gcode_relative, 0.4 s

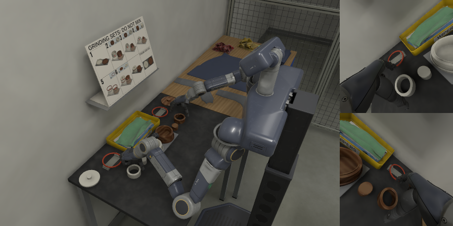R 528 -249 68, 0 -1 -100, 100 0 0, 96, tips 16 -12 123, 24 106 124, 7 107 125, -10 40 66, -21 39 60. L 532 242 70, 0 0 -100, -100 0 0, 96, tips 15 12 123, 23 -106 124, 6 -107 125, -10 -40 66, -21 -39 60. Base. Camera -92 982 1170, 38 -68 -63, -87 -49 1

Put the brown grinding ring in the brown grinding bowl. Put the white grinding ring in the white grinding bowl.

T1 G91 G1 X0.1 Y-0.9 Z-5.6 A0.5 B0.3 C-0.5 S89.2
T1 M100 (thumb) -1.0 8.9 1.3
T1 M100 (index) -0.1 -6.9 1.0
T1 M100 (middle) 0.7 -6.4 0.7
T2 G91 G1 X0.8 Y0.0 Z-5.5 A0.0 B0.0 C0.0 S92.0
T2 M100 (thumb) 0.1 -5.9 1.9
T2 M100 (index) 0.9 4.9 1.0
T2 M100 (middle) 0.4 7.7 0.2
